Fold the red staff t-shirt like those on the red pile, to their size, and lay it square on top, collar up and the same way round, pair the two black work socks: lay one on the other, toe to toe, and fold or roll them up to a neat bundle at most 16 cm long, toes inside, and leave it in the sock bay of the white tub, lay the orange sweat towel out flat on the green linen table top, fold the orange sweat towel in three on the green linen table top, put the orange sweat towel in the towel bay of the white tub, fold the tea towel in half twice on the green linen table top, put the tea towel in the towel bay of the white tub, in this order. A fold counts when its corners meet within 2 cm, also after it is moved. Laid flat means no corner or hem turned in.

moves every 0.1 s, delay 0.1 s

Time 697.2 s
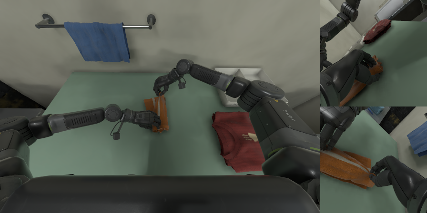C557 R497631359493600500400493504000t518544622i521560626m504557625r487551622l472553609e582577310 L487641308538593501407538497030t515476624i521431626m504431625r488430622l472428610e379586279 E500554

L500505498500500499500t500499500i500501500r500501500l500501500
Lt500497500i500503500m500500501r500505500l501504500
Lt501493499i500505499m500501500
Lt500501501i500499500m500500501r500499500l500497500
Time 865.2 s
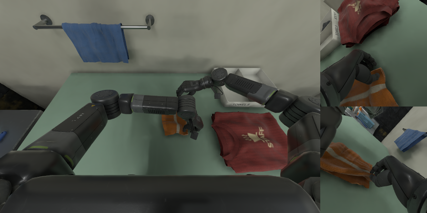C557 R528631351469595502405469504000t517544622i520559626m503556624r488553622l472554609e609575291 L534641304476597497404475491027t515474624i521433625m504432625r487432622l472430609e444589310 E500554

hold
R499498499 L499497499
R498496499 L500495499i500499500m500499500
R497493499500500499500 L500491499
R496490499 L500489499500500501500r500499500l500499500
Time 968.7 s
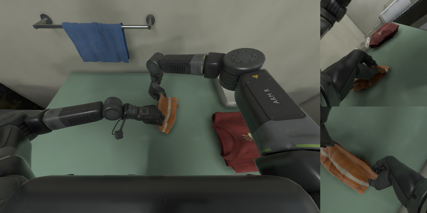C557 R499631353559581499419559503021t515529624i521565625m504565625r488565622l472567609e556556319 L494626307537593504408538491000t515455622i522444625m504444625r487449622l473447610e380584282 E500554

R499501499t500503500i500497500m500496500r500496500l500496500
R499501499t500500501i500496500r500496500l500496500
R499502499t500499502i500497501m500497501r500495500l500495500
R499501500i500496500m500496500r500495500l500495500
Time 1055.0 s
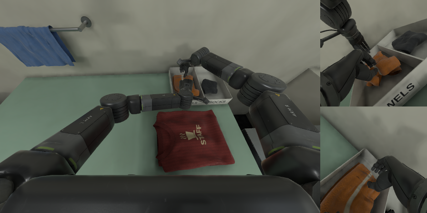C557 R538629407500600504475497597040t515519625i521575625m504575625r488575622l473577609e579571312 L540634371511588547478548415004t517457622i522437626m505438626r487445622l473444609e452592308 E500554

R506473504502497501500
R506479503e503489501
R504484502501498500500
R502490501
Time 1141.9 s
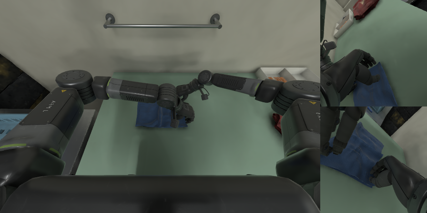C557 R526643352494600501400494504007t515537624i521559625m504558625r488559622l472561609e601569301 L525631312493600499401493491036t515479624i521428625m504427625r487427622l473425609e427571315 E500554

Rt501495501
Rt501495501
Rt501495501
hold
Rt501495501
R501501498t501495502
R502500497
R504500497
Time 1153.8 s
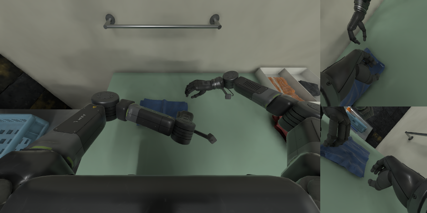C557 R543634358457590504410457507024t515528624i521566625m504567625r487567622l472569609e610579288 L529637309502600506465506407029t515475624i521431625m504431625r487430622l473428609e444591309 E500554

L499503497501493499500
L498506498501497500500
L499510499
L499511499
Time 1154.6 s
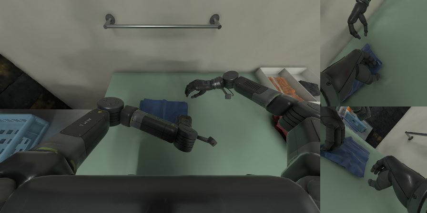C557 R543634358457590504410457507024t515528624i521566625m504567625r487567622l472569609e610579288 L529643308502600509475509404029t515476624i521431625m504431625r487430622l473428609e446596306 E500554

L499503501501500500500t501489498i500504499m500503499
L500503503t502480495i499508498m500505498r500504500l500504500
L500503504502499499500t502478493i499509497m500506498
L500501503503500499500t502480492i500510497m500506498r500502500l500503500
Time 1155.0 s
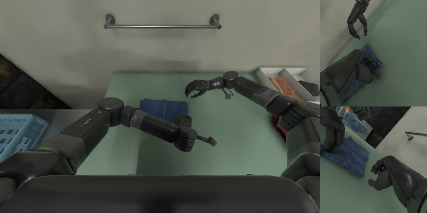C557 R543634358457590504410457507024t515528624i521566625m504567625r487567622l472569609e610579289 L529643309502600509474509404016t515466623i521436624m504435624r487436622l473434609e447596307 E500554

L499499501503500499500t502486494i500509498m500506499r500503500l500503500
L499499501503500499500i500508498
L499499501503500499500i499509498m500504500r500503500l500503500
L500499502503500499500t501492497i499510497m500504499r500504500l500503500e502497502
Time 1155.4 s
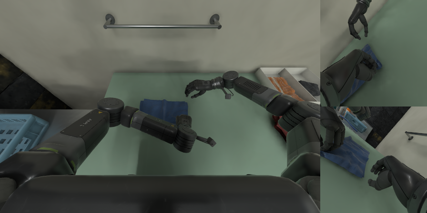C557 R543634358457590504410457507024t515528624i521566625m504567625r487567622l472569609e610579288 L529644310503599512475512404000t516450617i521442623m504442623r487439622l473437609e446596306 E500554

L500499501503500499500m500504499l500504500
L500500501504500499500t502490496i500511496m500504499r500503500
L499500501504500499500t502490496r500503500l500503500
L499499500i500511496m500503500
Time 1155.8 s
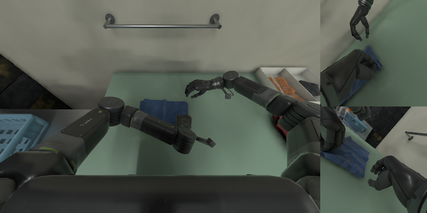C557 R543634358457590504410457507024t515528624i521566625m504567625r487567622l472569609e610579288 L530644311504599516475517405000t516449618i520443623m504445622r487443622l473441609e447596307 E500554

Lr500502500l500502500
Lt502491496i499512496m500503499r500502500l500502500
Lm500504499
Lt503489495i499513495l500502500
Li499514495m500504499r500502500
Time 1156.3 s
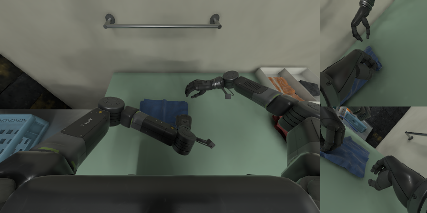C557 R543634358457590504410457507024t515528624i521566625m504567625r487567622l472569609e610579288 L530644311505598518475519405000t515448618i521443624m504447623r487446622l473444609e447596307 E500554

Lt503488494m501504498
Lt503487494m501504498l500501500
Li499514494
Lm500504498
Lt503487493i498515494m500505498r500501500l500501500
Li498515494
hold
Lt504486493
Ll500501500
L499498499499500500500r500501499
L499495499498500501500i499516494m500505498
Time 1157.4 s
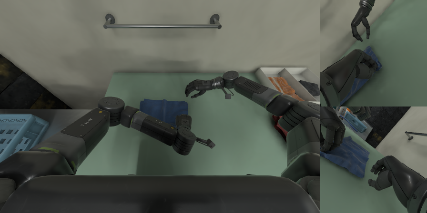C557 R543634358457590504410457507024t515528624i521566625m504567625r487567622l472569609e610579288 L530644311505598518475519405000t514448619i521444625m504448623r487449622l473447609e447596307 E500554

L500491500496501501500r500501500
L500488500494501502500
L500486501493501502500t504485492i499516493r500501500l499501500
L500487500494501502500m501503499
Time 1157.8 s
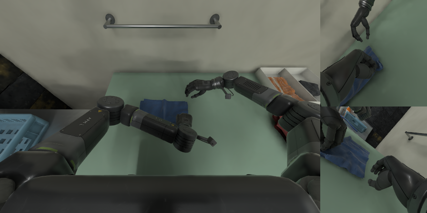C557 R543634358457590504410457507024t515528624i521566625m504567625r487567622l472569609e610579288 L530641311503599513474514404000t515448619i521444626m504451623r487450622l473448609e447595307 E500554

L500491499496501501500
hold
Lm500504498
hold
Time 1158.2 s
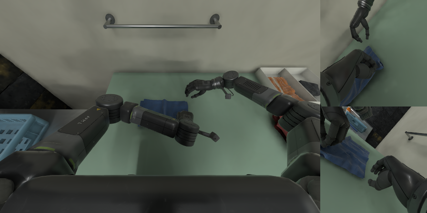C557 R543634358457590504410457507024t515528624i521566625m504567625r487567622l472569609e610579288 L530638311501600507473507404000t515448619i521444626m504450623r487451621l472449609e447593308 E500554

hold
L499496499t503488494i499515494m501502499r500499500l500499500
L499493499t502498499i499509496m500498500r500496500l500496500
L499492499t500515504i499498499m500490502r500490500l500489500
L499494498t500515505i499499500m500493502r500493500l500494500
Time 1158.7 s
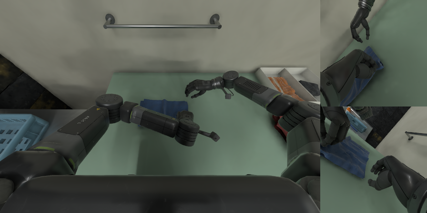C557 R543634358457590504410457507024t515528624i521566625m504567625r487567622l472569609e610579288 L530637311501600507473507404000t515448620i522444626m504450623r487450621l472448609e447593308 E500554

L499496496t500520505i500494500m500492502r500492500l500494500
L499498495t500510502i500497500m500496501r500496500l500497500
L499500496502499499500t500510500i500493500m500492500r500492500l500493500
L499501497504498498500t500502500i500499500m500497500r500498500l500497500e502507496
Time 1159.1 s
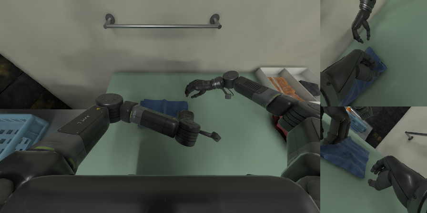C557 R543634358457590504410457507024t515528624i521566625m504567625r487567622l472569609e610579288 L530635310501600507473507404011t515466624i521439625m504441625r487440621l472439609e447592308 E500554

L498502497507497498500t500506500i500495500m500494500r500494500l500493500e502514491
L498503496509497498500t500502500i500498500m500497500r500498500l500497500e502520488
L498503497509497498500t500504500i500496500m500495500r500496500l500495500e502519488
L498503497507498498500
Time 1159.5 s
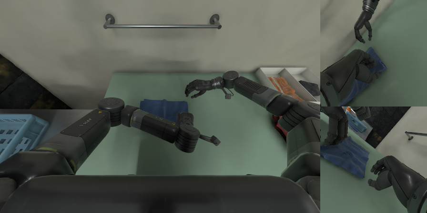C557 R543634358457590504410457507024t515528624i521566625m504567625r487567622l472569609e610579288 L530637309503599515476516404022t515472624i521435625m504435625r487434621l472432610e447597306 E500554

L498506498i500498500e499512491
L499509499e498513490
L499511500
L499509499
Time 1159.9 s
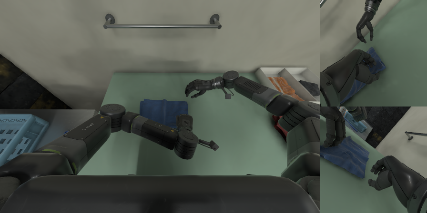C557 R543634358457590504410457507024t515528624i521566625m504567625r487567622l472569609e610579288 L529639309505598521478522405027t515474624i521432625m504432625r487432621l472429610e447602302 E500554

L499507499
L499506499
hold
hold
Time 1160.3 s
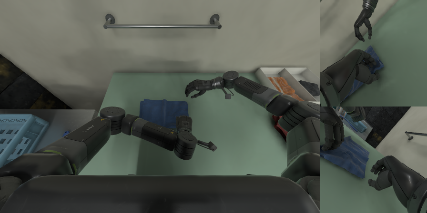C557 R543634358457590504410457507024t515528624i521566625m504567625r487567622l472569609e610579288 L529642309505598521478522405027t515474624i521432625m504432625r487432621l472429610e446604301 E500554

hold
L499502501502499500500t500499500i500502500m500503500r500502500l500503500
L499502501505499499500t501496500m500501500r500505500l500505500
L499502502506500499500t501486497i500507499m500503499
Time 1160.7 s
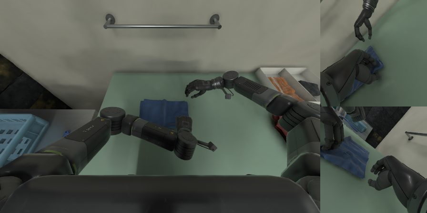C557 R543634358457590504410457507024t515528624i521566625m504567625r487567622l472569609e610579289 L530642309505598522478522405026t515474624i521433625m504432625r487432621l472430610e447604301 E500554

L499502503507500499500t502482496i500508498m500504499r500504500l500504500
L500501503508500498500t502478492i499512496m500507498r500503500l500503500
L500500501510500498500m500506498r500503500l500504500e501505496
L499500500511500497500t499512504i500496502m500499501
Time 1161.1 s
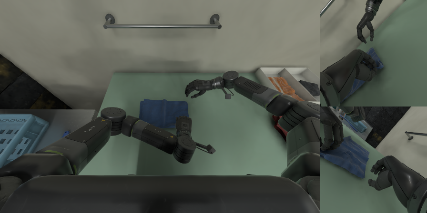C557 R543634358457590504410457507024t515528624i521566625m504567625r487567622l472569609e610579288 L530643311507595531479532408000t516455620i520442623m504439624r487438621l472436610e447605300 E500554

L499499499513500497500t499514505i501494502m500501502r500504500l500504500e500510491
L499499500514500497500i501494502e499514488
L499500499513500497500m500504501e498516486
L499501499508500498500t500498500i500502500m500501500
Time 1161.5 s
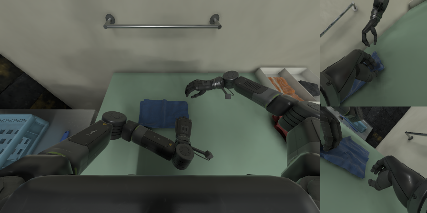C557 R543634358457590504410457507024t515528624i521566625m504567625r487567622l472569609e610579289 L530642312510588547481548415011t515464623i521436625m504440625r487442621l472440610e447608297 E500554

Lt501486495i499509497m500503498r500501500l500501500
L499501501501500500500t503476490i499515495m500505497
Lt503477489i499513495m500506497r500501500
Lt503483492
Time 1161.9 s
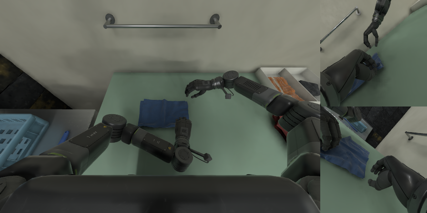C557 R543634358457590504410457507024t515528624i521566625m504567625r487567622l472569609e610579288 L530643312511585551481553417000t516455621i520442624m504444623r487443621l473441610e446611295 E500554

Lr500501500l500501500
L499499499498500501500t502484493i500511497r500501500e499504496
L499500500493500502500t502486494i500510497r500501500l500502500e496508491
L499500501489500502500t502488495m500503500r500501500
L500499502488500502500t501490496i500509497m500502500r500502500l500502500
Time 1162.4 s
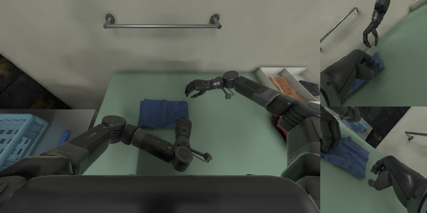C557 R543634358457590504410457507024t515528624i521566625m504567625r487567622l472569609e610579289 L530643312510587549481550415000t516454621i521441624m504445623r487444621l473442610e445612294 E500554

L500499502488500502500t502483493i500513496m501504499
L500499502489500503500t503481491i499514495m501505498
L500498501491500502500r500501500l500501500
L500498500493500501500t502480490i499515495m500506498r500501500
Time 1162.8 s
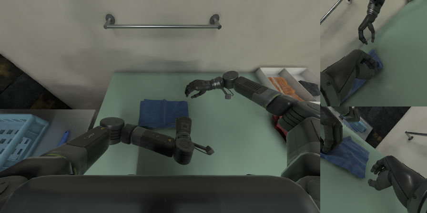C557 R543634358457590504410457507024t515528624i521566625m504567625r487567622l472569609e610579289 L530644312507594534479535409000t516454622i521441625m504445624r487446621l473444610e444613293 E500554

L500499499495500501500
L499499499i500515494m500506497r500501500l500501500
Lt503479489i499516494m500507497r500502500l500502500
hold
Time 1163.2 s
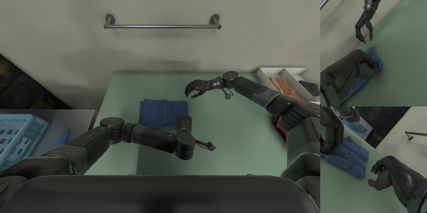C557 R543634358457590504410457507024t515528624i521566625m504567625r487567622l472569609e610579289 L530643312505596527479527406000t516454622i522442625m504446624r487447621l473445610e445612293 E500554

hold
L499497499
L500494499t502478489
L500491499
L500489498501501499500
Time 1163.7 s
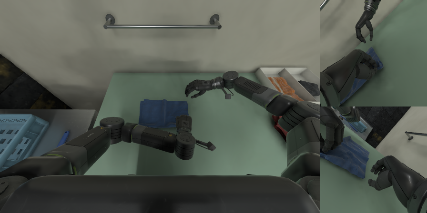C557 R543634358457590504410457507024t515528624i521566625m504567625r487567622l472569609e610579289 L530643312505596527479528406000t516454622i521442625m503448624r487449621l473447610e445612294 E500554

L499488498502503499500m501506497
L499488498504506499500i499517493
L500488498504507499500
L500490498504506499500
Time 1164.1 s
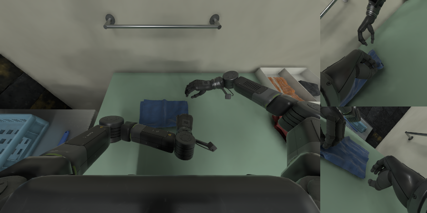C557 R543634358457590504410457507024t515528624i521566625m504567625r487567622l472569609e610579289 L530639312507595529476530408000t516454622i522442625m504447624r487449621l473447610e444611295 E500554

L500492498503504499500
hold
hold
hold
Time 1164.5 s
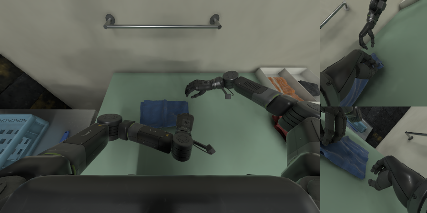C557 R543634358457590504410457507024t515528624i521566625m504567625r487567622l472569609e610579289 L531636311510594533470534411000t517454622i523442626m504448624r487449621l473447610e443610296 E500554

R499499498t500499500i500501500l500501500 L499498499501501499500
R500499496500500501500t500498500m500501500r500501500 L499497499
R500500492500499502500i500501500l500501500 L500494498503502499500
R501500488501499503500t501498500i500502500m500502500r500502500l500502500 L500492497504502499500
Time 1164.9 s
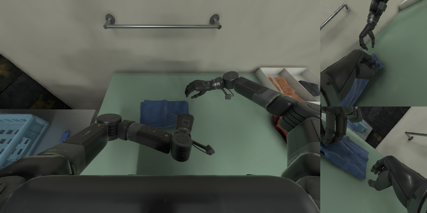C557 R543634357457590504410456507026t514526624i521567625m504567625r487568622l472570609e610579288 L531635311511594533470535411000t517454622i523442626m504448624r487449621l473447610e442610296 E500554

R501500486501499503500 L501490496505503498500
R501500484500499504500t500498500i500502500m500502500r500502500l500502500 L500490496505503498500
R501500484500499504500e507509487 L500490496506503498500
R501501484500499504500t500498500i500502500m500502500r500502500l500502500e507510485 L500490496506503498500
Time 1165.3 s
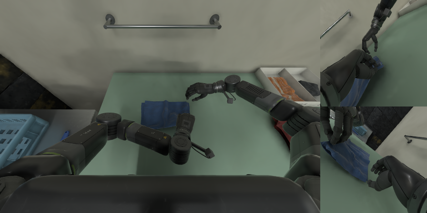C557 R543634352452588504412452505030t515524624i521569625m504569625r487570622l472572609e613580285 L531632311515591539467541415000t517454622i523442626m504448624r487449621l473447610e442609297 E500554

R501501484500499504500e506510486 L500490496506503497500
R501501484500499504500t500498500i500502500m500502500r500502500l500502500e505507487 L500490496505503497500
R501501485500499504500r500501500e505507487 L500491497505503498500
R500500487501499503500e504506489 L500491497505502498500
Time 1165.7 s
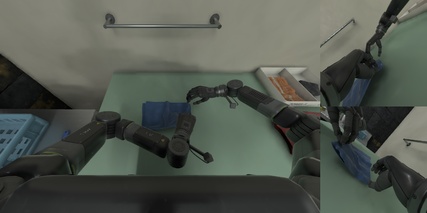C557 R544635346448585503415448504034t515522624i521571625m504571625r487572622l472574609e615584279 L532628309519587545465549420000t517454622i523442626m504448624r487449621l473447610e441608298 E500554

R500500490500499502500 L500493498504502499500
R500499493 L499495498502501499500
R499500496500500501500
hold
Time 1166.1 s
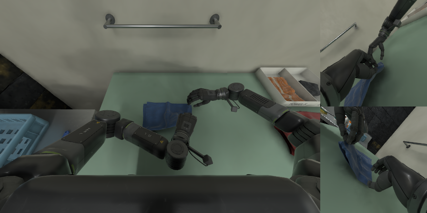C557 R544635342446584503416445503035t515522624i521572625m504572625r487572622l472574609e616585276 L532626309521585548464553423000t517454622i523442626m504448624r487449621l473447610e441607299 E500554

R499499500
hold
hold
hold
R499498501500501498500
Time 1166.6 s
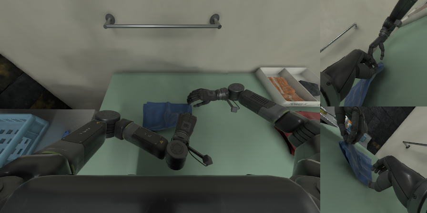C557 R544635342445583503417445504035t515522624i521572625m504572625r487572622l472574609e616585276 L532626309521585548465553423000t517454622i523442626m504448624r487449621l473447610e440607299 E500554

R499496502500502497500t500499500m500501500r500501500l500501500
R498493506499504493500
R497491508499505490500t500499500i500501500r500501500l500501500
R496491510499506487500
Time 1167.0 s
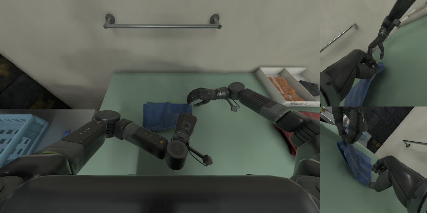C557 R544635343447585504415447505036t515522624i521572625m504572626r487573622l472575609e617584276 L532626309521585548465553423000t517454622i523442626m504448624r487449621l473447610e440607299 E500554

R495493510499507486500t500499500i500502500m500501500r500501500l500501500
R494495509498509487500i500501500
R493497508497510487500t500498500i500501500m500501500r500501500l500502500
R492498508497510487500
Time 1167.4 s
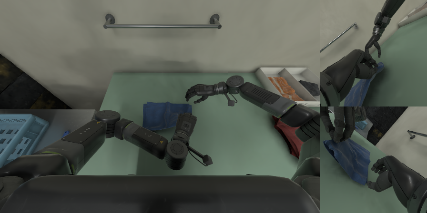C557 R543632348465593506408464515038t515521624i521574625m504574626r487574622l472576609e618578278 L532626309521585548465553423000t517454622i523442626m504448624r487449621l473447610e440607298 E500554

R490499508497509487500i500501500m500501500r500501500
R489500506497509489500
R490500505498509490500
R492500503499507492500e496488510
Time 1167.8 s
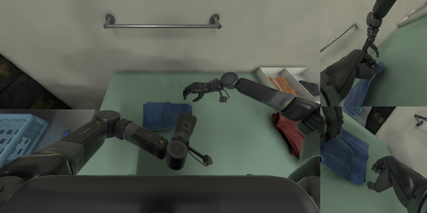C557 R541633351481598505406481528040t515519624i521574625m504575626r487575622l472577609e617573283 L532626309521585548465553423000t517454622i523442626m504448624r487449621l473447610e441607298 E500554

R494500501499504495500
R497500500499502497500
hold
hold
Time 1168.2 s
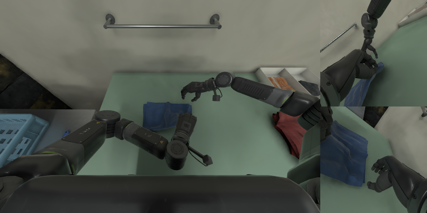C557 R539633352490599505407488535041t515519624i521575625m504575626r487575622l472577609e615570286 L532626309521585548465553423000t517454622i523442626m504448624r487449621l473447610e441607298 E500554

hold
R495497499500499501500
R489496500500498501500t500502500i500498500m500498500r500498500l500498500
R480494501501496502500t501505500
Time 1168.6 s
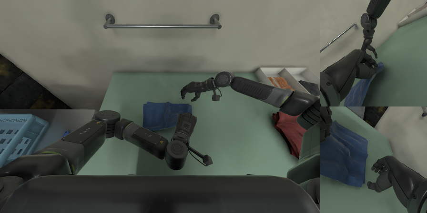C557 R538633352489599505407488534040t515519624i521575625m504575626r487575622l472577609e615570286 L532626309521585548465553423000t517454622i523442626m504448624r487449621l473447610e441607298 E500554

R471493503501495503500t500502500m500497500r500498500
R465493503501494505500t500503500i500498500r500498500l500497500
R461494503501494505500t501510498i500494499m500496499r500496500l500496500
R460495502502494505500t500503500i500496500m500497500e481507517
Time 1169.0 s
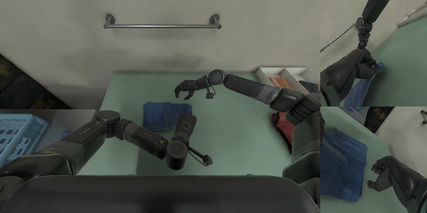C557 R527631353484599505405484528033t515523624i521572625m504571626r487572622l472574609e611572291 L532626309521585548465553423000t517454622i523442626m504448624r487449621l473447610e441607298 E500554

R460496502502494505500t500505499m500497499r500496500l500496500e480506517
R461497501502494505500t499497501m500499500l500498500e479508516
R461498500502494505500t500500501r500497500l500497500e478510515
R460500500501495505500t501509498i500494499m500497500e477510514
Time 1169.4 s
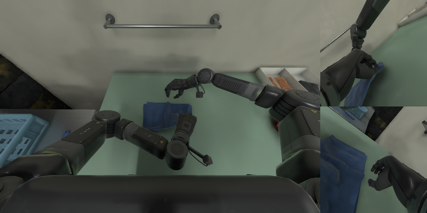C557 R512630354478597505405477520026t515527624i521568625m504568625r487568622l472570609e603575297 L532626309521585548465553423000t517454622i523442626m504448624r487449621l473447610e441607298 E500554

R460502499501496505500t500503500i500496500m500496500r500497500l500497500e476510514
R460504499501496504500t500499500i500499500m500499500
R461506499501496503500t500503500i500499500m500499500r500497500l501497500
R460508499501496503500t500499500i500499500m500498500
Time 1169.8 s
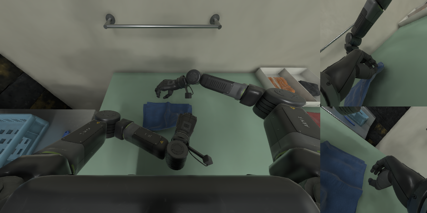C557 R497631354472596505405471514020t515530624i521565625m504566625r487564622l472567609e594579302 L532626309521585548465553423000t517454622i523442626m504448624r487449621l473447610e441607298 E500554

R461510499501497504500t500502500m500499500r500498500l500497500
R463511498501497504500t501510497i500494499m500497499l500498500
R467511498501497503500t500501501i500497501m500496501r500498500
R475508498500498502500t500502500i500499500m500499500r500499500e480507505
